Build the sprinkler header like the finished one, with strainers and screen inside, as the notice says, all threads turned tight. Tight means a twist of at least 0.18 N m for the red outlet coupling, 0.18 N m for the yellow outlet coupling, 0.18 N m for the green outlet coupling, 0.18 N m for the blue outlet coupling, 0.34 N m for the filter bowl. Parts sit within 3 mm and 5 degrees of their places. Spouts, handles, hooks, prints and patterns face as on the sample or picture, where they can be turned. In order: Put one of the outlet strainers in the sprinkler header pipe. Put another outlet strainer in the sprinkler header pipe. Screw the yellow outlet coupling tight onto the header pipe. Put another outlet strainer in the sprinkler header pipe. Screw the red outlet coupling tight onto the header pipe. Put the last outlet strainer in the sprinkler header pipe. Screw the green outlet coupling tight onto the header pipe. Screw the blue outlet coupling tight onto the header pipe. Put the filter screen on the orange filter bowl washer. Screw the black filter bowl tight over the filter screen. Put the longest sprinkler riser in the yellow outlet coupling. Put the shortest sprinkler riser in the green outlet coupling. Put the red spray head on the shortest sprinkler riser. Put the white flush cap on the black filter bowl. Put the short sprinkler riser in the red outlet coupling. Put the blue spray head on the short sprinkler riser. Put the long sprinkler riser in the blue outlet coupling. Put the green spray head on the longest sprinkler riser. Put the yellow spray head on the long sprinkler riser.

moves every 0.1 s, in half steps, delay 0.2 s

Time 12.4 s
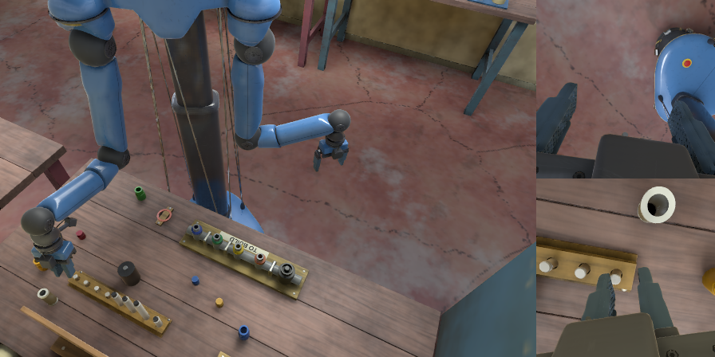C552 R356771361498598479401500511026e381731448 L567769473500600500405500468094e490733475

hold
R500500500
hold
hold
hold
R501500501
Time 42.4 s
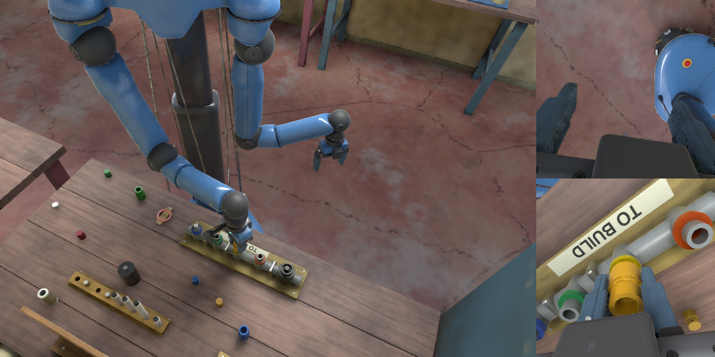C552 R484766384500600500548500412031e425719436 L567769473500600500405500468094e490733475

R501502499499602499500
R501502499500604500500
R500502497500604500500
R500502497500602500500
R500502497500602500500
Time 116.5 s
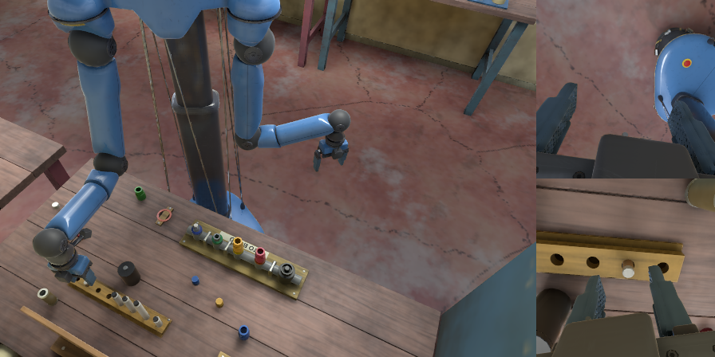C552 R368773358500600500402500518046e382727435 L567769473500600500405500468094e490733475

hold
R501516499500500500481
R501528499
R500528500
R500522500
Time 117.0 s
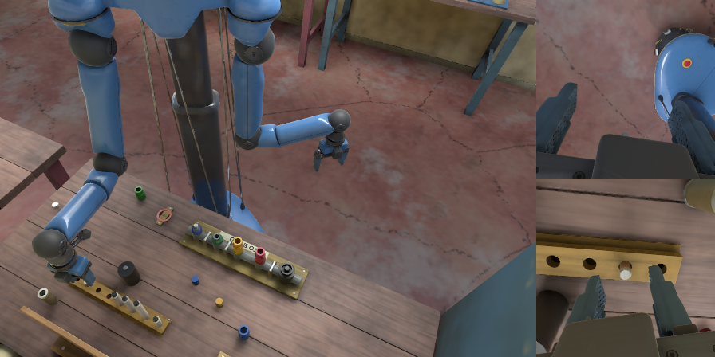C552 R368775358500600500402500518046e382727435 L567769473500600500405500468094e490733475

hold
R501502501
hold
hold
hold
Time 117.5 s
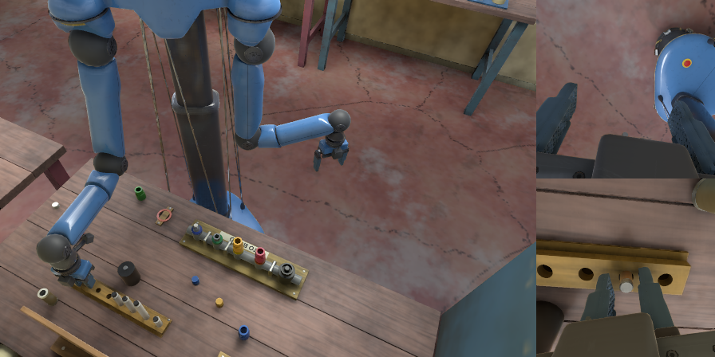C552 R368780358500600500402500518027e382727436 L567769473500600500405500468094e490733475

hold
R500498500500500500482
hold
hold
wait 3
R500488500
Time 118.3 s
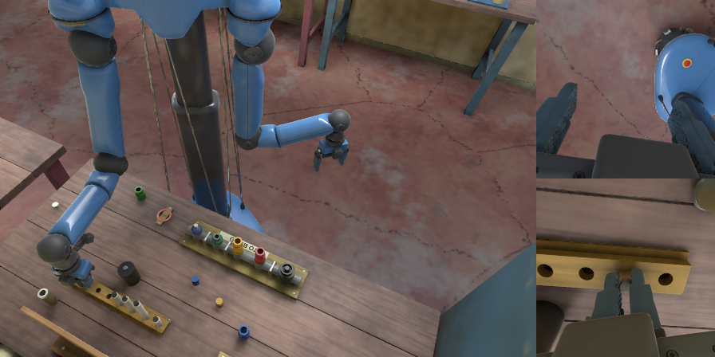C552 R368779358500600500402500518012e382727436 L567769473500600500405500468094e490733475

R499464501500500500496
R502454518
R508458547
R512476573
R513496587500502500500
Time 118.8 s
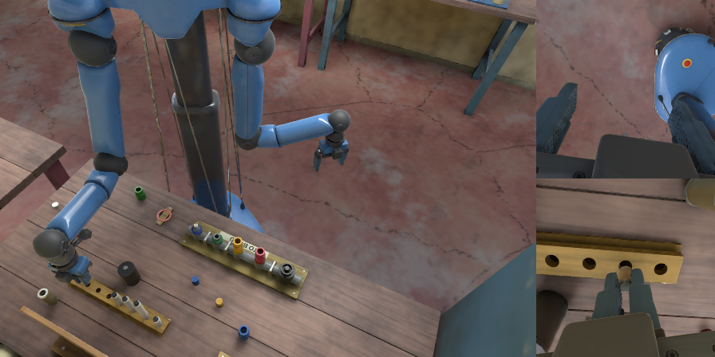C552 R368773359500600500402500518012e382728437 L567769473500600500405500468094e490733475

R513510593
R514514592
R515512579
R511508558
R505504535
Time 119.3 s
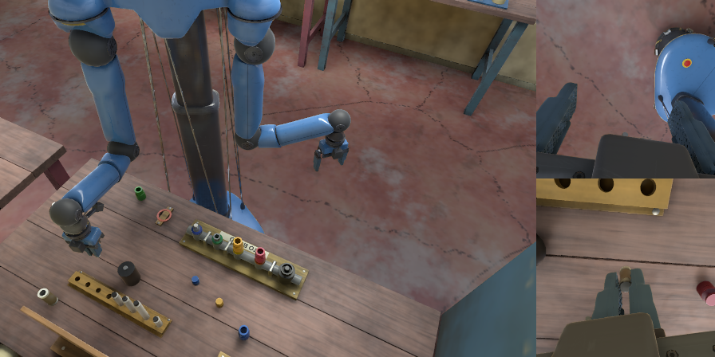C552 R372772382500600500402500519012e386733459 L567769473500600500405500468094e490733475

R502502516
hold
hold
L500498500
R500490500e500490500 L500490500e500490500
